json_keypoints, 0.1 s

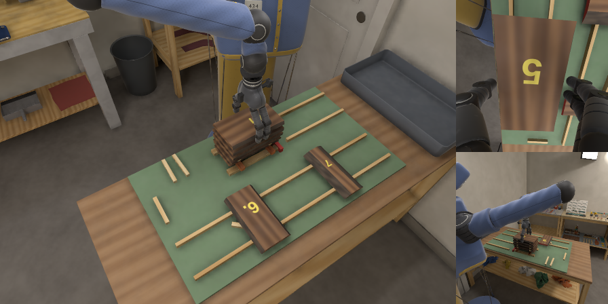R 573 -135 177, 1 1 -100, 91 42 1, 135, tips 0 -81 177, 15 77 178, -15 76 178. Base. Camera 1326 -326 1032, -59 9 -80, 14 99 1
{"arm": {"points": [571.3, -136.3, 297.3, 502.3, -167.9, 176.2, 643.2, -103.1, 178.4], "thumb": [0.0, -81.2, 176.5], "index": [15.2, 76.5, 178.3], "middle": [-15.2, 76.4, 178.3]}, "base": [0.0, 0.0, 0.000]}

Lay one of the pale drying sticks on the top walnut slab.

{"arm": {"points": [570.9, -136.3, 320.9, 497.5, -169.9, 199.8, 647.1, -101.1, 202.0], "thumb": [0.0, -85.4, 176.6], "index": [15.2, 82.4, 178.3], "middle": [-15.2, 82.4, 178.3]}}
